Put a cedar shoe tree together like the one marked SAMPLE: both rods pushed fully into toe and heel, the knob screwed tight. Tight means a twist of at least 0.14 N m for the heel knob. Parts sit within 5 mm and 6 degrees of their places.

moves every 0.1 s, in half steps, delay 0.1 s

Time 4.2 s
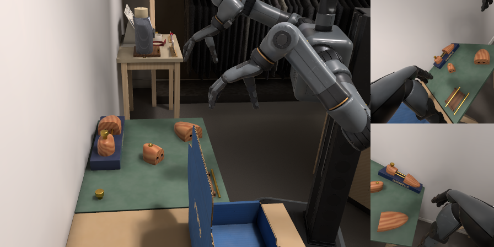C528 R515606581501600500402501520096t517487622i529606624m506607625r482607621e566566661 L534603472500600500598500480096t517513622i529394623m506393625r482393621e622616458

hold
R500496500 L500496500
R500484500e500486500 L500484500e500484500
R500470500e500470500 L500470500e502470501
R502458501e500458500 L502458501e500458500
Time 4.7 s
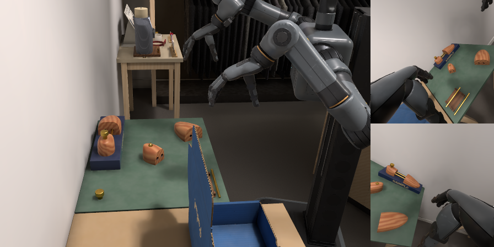C528 R515604581501600500402501520096t517487622i529606624m506607625r482607621e566565661 L534601472500600500598500480096t517513622i529394623m506393625r482393621e622615457

R502450501e502454501 L502448501e496454499
R500448500e502454501 L500448500e494454498
R499458502e500458500 L500458500e498458499
R500458500e500458500 L500460500e500458500
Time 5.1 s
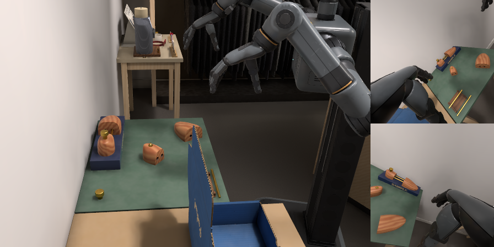C528 R515593581501600500402501520096t517487622i529606624m506607625r482607621e566555661 L534590472500600500598500480096t517513622i529394623m506393625r482393621e621605457

R500460500e500460500 L500460500e500458500
R502460501e500460500 L502460501e500460500
R502462501e500462500 L501462502e500462500
R500462500e500462500 L499462502e500462500
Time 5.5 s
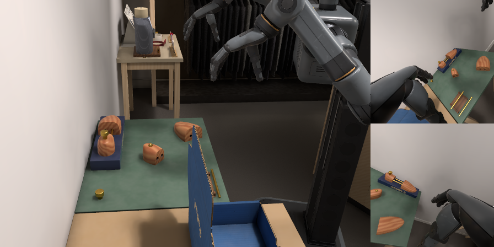C528 R515584581501600500402501520096t517487622i529606624m506607625r482607621e566546661 L534581472500600500598500480096t517513622i529394623m506393625r482393621e621596457

R500462500e500462500 L500462500e500462500
R500466500e499464502 L500466500e502464501
R500476500e498468501 L500476500e507470504
hold
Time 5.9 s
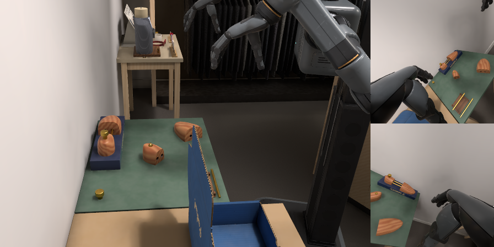C528 R515577581501600500402501520096t517487622i529606624m506607625r482607621e566538661 L534574472500600500598500480096t517513622i529394623m506393625r482393621e621588457

L500498500
hold
hold
hold
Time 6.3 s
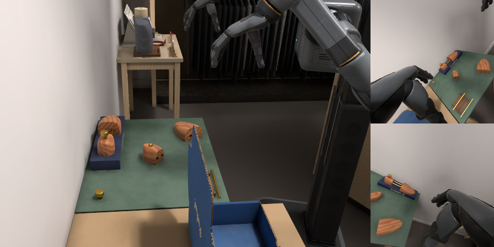C528 R515576581501600500402501520096t517487622i529606623m506607625r482607621e566536661 L534573472500600500598500480096t517513622i529394623m506393625r482393621e622586458

B501500501
B510500510
B525501525
R492502500 L494502500 B538501539
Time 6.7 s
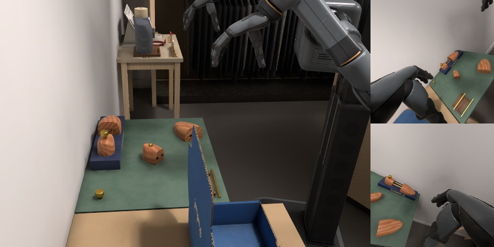C528 R513575579500600500402500518096t517487622i529606624m506607625r482607621e564536661 L534572471499600500598501482096t517513622i529394623m506393625r482393621e622586458

L486506498 B541502541
B535501534
B521500520
B512500509
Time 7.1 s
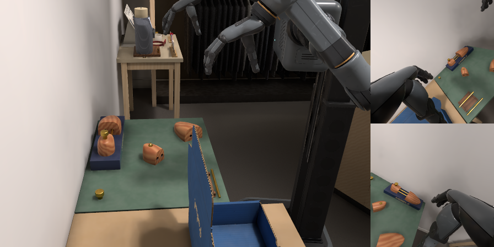C528 R495577566502600500400501507096t517487622i529606623m506607625r482607621e539536654 L528574461501600500600499493096t517513622i529394623m506393625r482393621e620587459

B518500512
B531501523
B540501531
L473510494 B537501528
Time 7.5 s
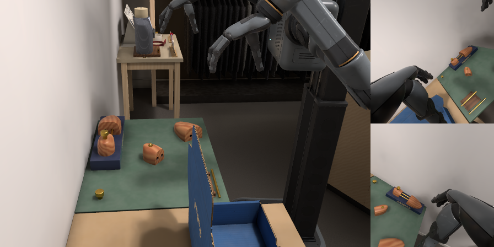C528 R491574561499600500400499501096t517487622i529606623m506607625r482607621e527536650 L529572458499600499600501499096t517513622i529394623m506393625r482393621e616586459

B525501517
R512494502 L510496501
hold
hold
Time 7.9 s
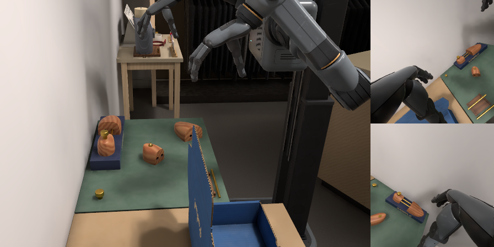C528 R476577554502600501400502497096t517487622i529606623m506607625r482607621e511535645 L519574452501600500600499503096t517513622i529394623m506393625r482393621e612587459

hold
hold
hold
hold
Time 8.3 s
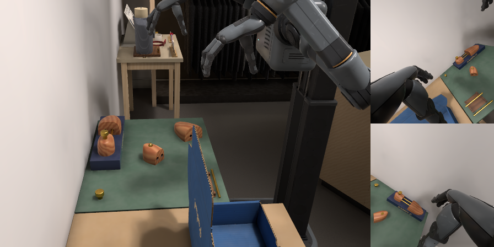C528 R482575555500600500400500497096t517487622i529606623m506607625r482607621e512535645 L525573453499600500600501503096t517513622i529394623m506393625r482393621e613586459

hold
hold
L514494502
R500500500 L500500500m500501500
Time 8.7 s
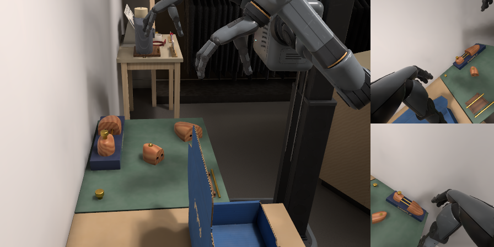C528 R481576556500600500400500497096t517487622i529606623m506607625r482607621e512536645 L523573454500600500600500503096t517513622i529394623m506393625r482393621e612586459

Lm500512501r501506501
Lm500543489r503532498
Li500501500m500558465r505561475
Lm500543456r504556450
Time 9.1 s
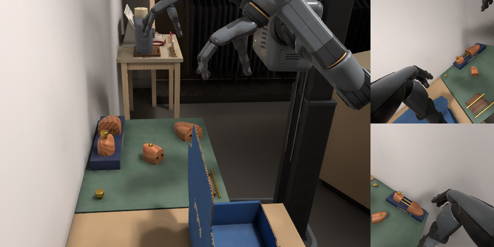C528 R479576555501600500400501497096t517487622i529606623m506607625r482607621e512536645 L522573453500600500600500503087t517513622i529394623m506425620r484416621e612586459

Lm500519467r502530454
hold
Lm500502493r500501493
Lr500500495
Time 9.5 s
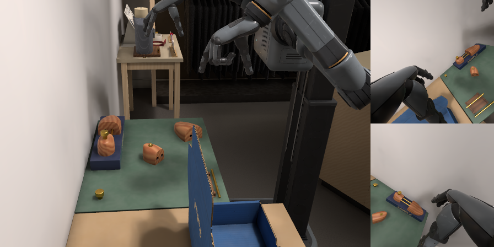C528 R480576555501600500400501497096t517487622i529606623m506607625r482607621e512536645 L523573453500600500600500503071t517513622i529395624m506456579r487460571e612586459

R504512501498498499500 L498512501t500495501i499510501m500500497
R513536504494494498500 L494536507500496500500t500490502i499516501
R521562506488490497500 L488564511500492500500t500489501i499515497
R524584509487486496500 L481584515500490500500t500489499i499513489
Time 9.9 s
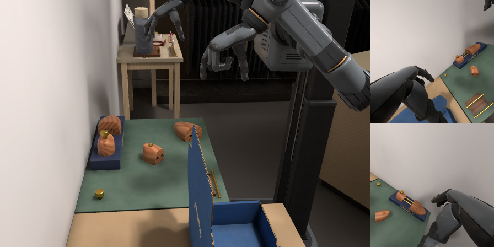C528 R482581556501600497400501494096t517487622i529606623m506607625r482607621e512538647 L522578454500600500600500505057t517506623i528408625m506456575r487460567e613588460

R528596510485482495500 L476596518500490500500t500489494i499512485
R531598509483482495500 L476600518500490500500t500487487i499511489
R533602508483482495500 L480602517498490499500t500488486i499510495
R533602508483482495500 L482602518498490501500t500490490i499510499e527516523
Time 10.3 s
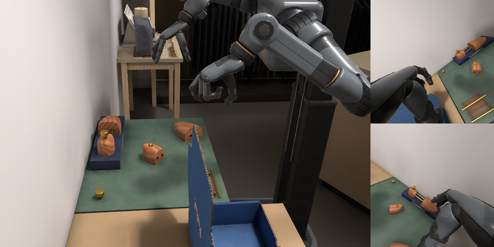C528 R489602557506599486402503481096t517487622i529606623m506607625r482607621e512549657 L517600458501600500599499512032t517489615i527424610m506456575r487460567e619594465

R533602510483482495500 L483602522499488502500t500490496i499505500e525514522
R533602510481482494500 L487602530500488500500t500490499i499505500
R531600509481484494500 L495598538500488500500t500494500i500501500
R531602509483484495500 L503596547499490502500t500500499i500503499m500500499r500500499
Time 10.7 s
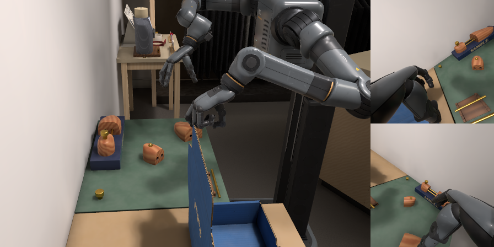C528 R496624558512596474406503467096t517487622i529606623m506607625r482607621e515563667 L514622463501600500598499521016t517477608i526433609m506456575r487460567e624598469

R531600509485484495500 L509592553499490502500t500501500i500503500
R527594508485484495500 L518586560500490500500t500498500
R521584506488488497500 L524582566500490500500t500496500
R513572504492492500500 L528576569499490502500t500495500
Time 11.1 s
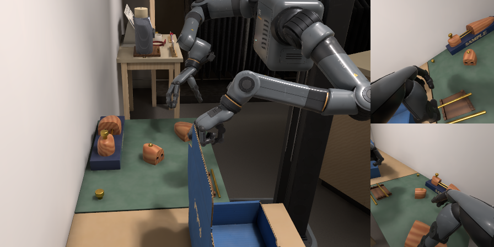C528 R503646560519592465410502456096t517487622i529606623m506607625r482607621e520575673 L516641475500600500596500528013t517476608i526436609m506456574r487460566e629603477

R506562502 L528572567500492500500t500498499i500503499
R504548501498500499500 L527570562500492500500i500500499m500500501
R500532500 L523568551500494500500t500499500i500499500
R498516499 L516562536500496500500e513514533
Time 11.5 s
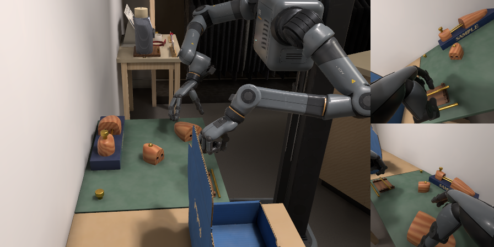C528 R504658560520591463411501454096t517487622i529606623m506607625r482607621e522583673 L522657489500600500594500535010t517473607i525437608m506456575r487460566e635609489

L510554522
R500500500 L504546507
L502532501
L500516500
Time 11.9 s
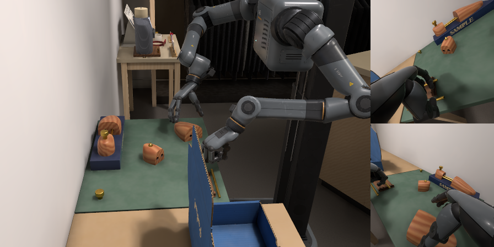C528 R504659560520591463411501454096t517487622i529606623m506607625r482607621e522584673 L524668493500600500593500536009t517472608i526436609m506456575r487460566e637612495

L500506500
hold
hold
R500518500 L500504500490500499500t500498500i500502500
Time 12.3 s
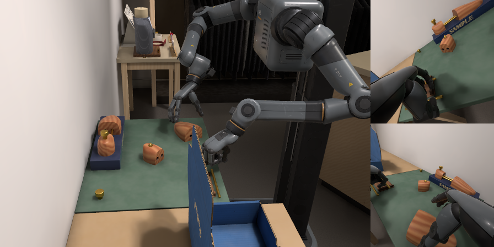C528 R504659560520591463411501454096t517487622i529606623m506607625r482607621e522584673 L524670493500600500593500536009t517472608i526436609m506456575r487460566e636612495

R499536502 L499512502479502500500t500498499i500502499m500500499
R499546502 L499516502473504500500t500499500i500501500
R499548502 L501518502471506500500t500499499i500502499
R502542501 L501520502471506500500t501496498i500504498m500500497r500499498
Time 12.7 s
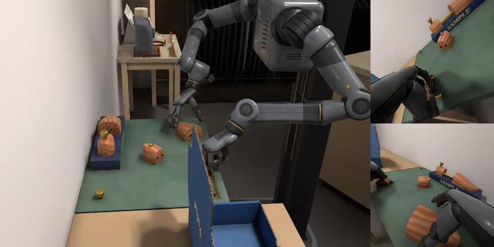C528 R504667560520591463411501454096t517487622i529606623m506607625r482607621e523588672 L524672492500599484594506534007t517470607i525437609m506456575r487460566e636615498

R502532501 L501524502473506500500t500501500i500501500m500500501r500500501
R500516500 L501524502483504501500t500501501i500498501m500500501r500500501
L499522502
L500512500i500499501
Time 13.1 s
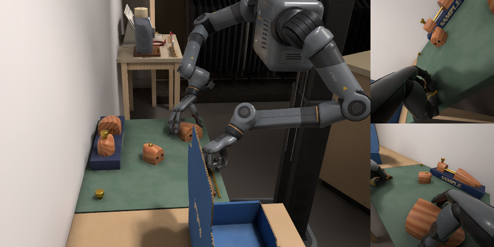C528 R504672560520591463411501454096t517487622i529606623m506607625r482607621e524592670 L524677492499595469595511529006t518470607i525438608m506456575r487460567e636617502

hold
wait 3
Lt500498501i500503500
Lt500495501i500505500
Lt500496500i500505500
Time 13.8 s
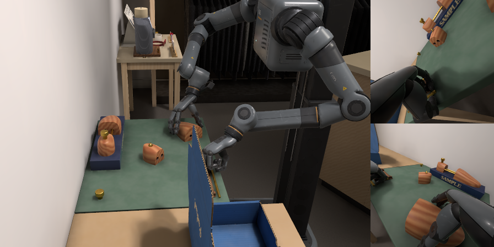C528 R504672560520591463411501454096t517487622i529606623m506607625r482607621e524592670 L524678492498595469595511529005t517469607i525438609m506456575r487460567e635617503

L500504500t500497500i500505500
Lt500498500i500505500
Lt500498500i500505500
R500502500 Lt500497500i499505500
